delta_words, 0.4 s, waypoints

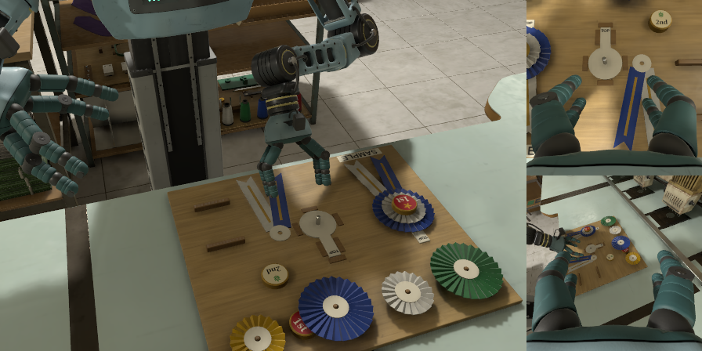R -207 360 480, 86 52 0, -5 8 -100, 112, tips 19 -66 131, 19 66 131, -19 66 131, -19 -66 131. L 65 632 698, 19 79 -58, -95 1 -30, 87, tips 19 51 131, 19 -51 131, -19 -51 131, -19 51 131. Base. Camera 1510, 0 66 75, 100 0 0

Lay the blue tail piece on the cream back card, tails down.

R right 0 tipaway 0 L left 37 up 1 near 2 tipaway 28 cw 2 tipleft 8 open 1t500500500i500499500m500499500r500501500 B500500500
